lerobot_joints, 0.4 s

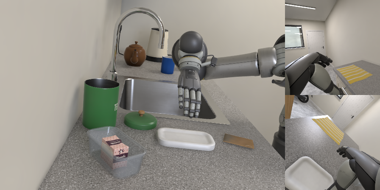R joints -27 60 76 110 84 -81 -9, 421 -563 1014, 0 0 -100, 100 -1 0, 81, tips 13 -30 90, 17 109 91, 3 109 92, -10 108 90, -25 102 74. L joints 112 28 -55 143 -132 89 -70, 476 -63 1219, 25 -70 -67, -92 4 -39, 81, tips 13 10 103, 18 -89 104, 3 -90 105, -11 -90 102, -24 -88 86. Torso joints 180. Camera 1208 -729 1290, -95 3 -30, 0 99 12
{"right_j1.pos": -27.0, "right_j2.pos": 59.8, "right_j3.pos": 75.9, "right_j4.pos": 110.4, "right_j5.pos": 84.0, "right_j6.pos": -80.8, "right_j7.pos": -8.7, "right_grip.pos": 100, "right_thumb_x.pos": 12.8, "right_thumb_y.pos": -30.0, "right_thumb_z.pos": 89.6, "right_index_x.pos": 17.3, "right_index_y.pos": 109.0, "right_index_z.pos": 90.7, "right_middle_x.pos": 3.4, "right_middle_y.pos": 109.1, "right_middle_z.pos": 92.3, "right_ring_x.pos": -10.3, "right_ring_y.pos": 108.1, "right_ring_z.pos": 89.9, "right_little_x.pos": -24.9, "right_little_y.pos": 102.2, "right_little_z.pos": 73.5, "left_j1.pos": 111.7, "left_j2.pos": 28.4, "left_j3.pos": -54.8, "left_j4.pos": 142.9, "left_j5.pos": -131.9, "left_j6.pos": 88.8, "left_j7.pos": -70.5, "left_grip.pos": 100, "left_thumb_x.pos": 12.7, "left_thumb_y.pos": 10.4, "left_thumb_z.pos": 103.3, "left_index_x.pos": 17.7, "left_index_y.pos": -89.1, "left_index_z.pos": 104.2, "left_middle_x.pos": 3.4, "left_middle_y.pos": -89.6, "left_middle_z.pos": 105.2, "left_ring_x.pos": -10.5, "left_ring_y.pos": -90.1, "left_ring_z.pos": 102.1, "left_little_x.pos": -23.6, "left_little_y.pos": -87.9, "left_little_z.pos": 85.7, "t1.pos": 180.2}

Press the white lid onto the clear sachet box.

{"right_j1.pos": -27.3, "right_j2.pos": 54.9, "right_j3.pos": 70.3, "right_j4.pos": 112.6, "right_j5.pos": 81.1, "right_j6.pos": -75.6, "right_j7.pos": -10.7, "right_grip.pos": 100, "right_thumb_x.pos": 12.7, "right_thumb_y.pos": -20.6, "right_thumb_z.pos": 98.0, "right_index_x.pos": 17.4, "right_index_y.pos": 101.3, "right_index_z.pos": 96.4, "right_middle_x.pos": 3.5, "right_middle_y.pos": 101.4, "right_middle_z.pos": 98.5, "right_ring_x.pos": -10.3, "right_ring_y.pos": 99.8, "right_ring_z.pos": 96.6, "right_little_x.pos": -23.6, "right_little_y.pos": 97.0, "right_little_z.pos": 78.7, "left_j1.pos": 111.7, "left_j2.pos": 28.4, "left_j3.pos": -54.8, "left_j4.pos": 142.9, "left_j5.pos": -131.9, "left_j6.pos": 88.8, "left_j7.pos": -70.5, "left_grip.pos": 100, "left_thumb_x.pos": 12.7, "left_thumb_y.pos": 10.4, "left_thumb_z.pos": 103.3, "left_index_x.pos": 17.7, "left_index_y.pos": -89.1, "left_index_z.pos": 104.2, "left_middle_x.pos": 3.4, "left_middle_y.pos": -89.6, "left_middle_z.pos": 105.2, "left_ring_x.pos": -10.5, "left_ring_y.pos": -90.1, "left_ring_z.pos": 102.1, "left_little_x.pos": -23.6, "left_little_y.pos": -87.9, "left_little_z.pos": 85.7, "t1.pos": 180.1}
